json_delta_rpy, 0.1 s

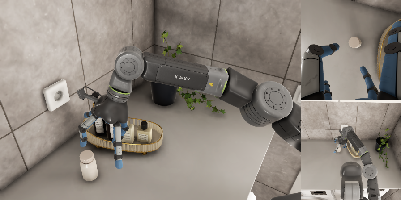R 293 656 158, -9 40 -91, 34 -85 -40, 84, tips 0 -50 147, 113 0 131, 0 50 147, -113 0 131. Camera -276 625 686, 80 -16 -57, -20 -98 0

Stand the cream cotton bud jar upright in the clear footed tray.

{}
